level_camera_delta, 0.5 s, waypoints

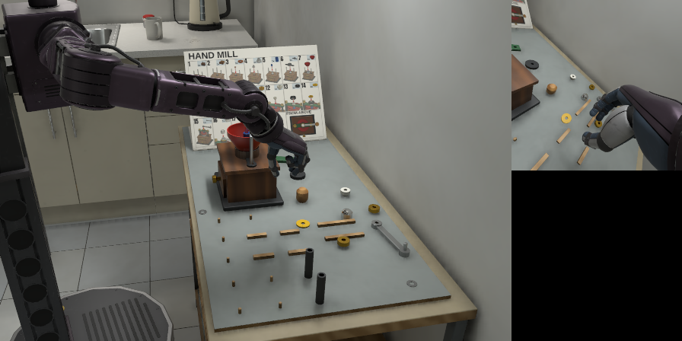R 59 478 914, -5 99 12, 93 1 36, 25, tips 13 20 104, 20 58 105, 5 59 105, -8 34 55, -18 33 49. Base. Camera 656, 0 46 89, 100 0 0

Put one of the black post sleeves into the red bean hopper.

R546561380488500495501t500500500i500501500m500500500r500500501l500499501 B500500500
